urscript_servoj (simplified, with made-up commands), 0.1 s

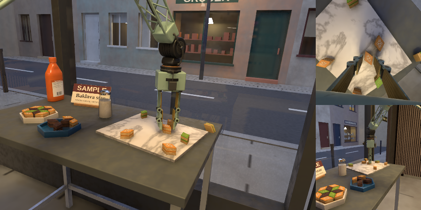R joints 18 46 93 0 42 -51, 833 -255 57, 0 0 -100, 55 -84 0, 46. Torso joints 223. Base. Camera -41 -590 420, 88 39 -28, 42 -91 5
servoj([0.3082, 0.8028, 1.6145, 0.0032, 0.7283, -0.8917])
rq_move(189)
set_torso([0.223])
set_base([0.000, 0.000, 0.0000])

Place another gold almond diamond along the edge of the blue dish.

servoj([0.3082, 0.8029, 1.6144, 0.0031, 0.7285, -0.9003])
rq_move(207)
set_base([0.000, 0.000, 0.0001])
